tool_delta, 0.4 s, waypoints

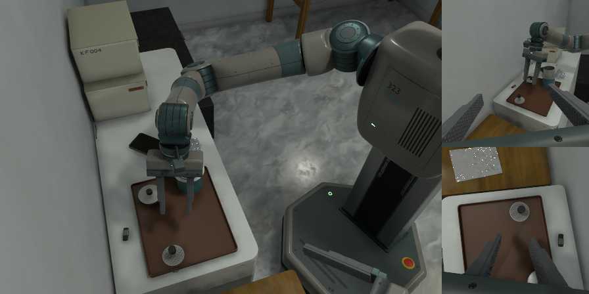R -110 804 493, -5 96 -28, -100 -6 -3, 55. L 125 618 232, -77 31 56, 59 -1 81, 128. Camera 913, 0 75 66, 100 -1 0

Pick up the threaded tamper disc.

R570508550510469476487 L500500499500500500500
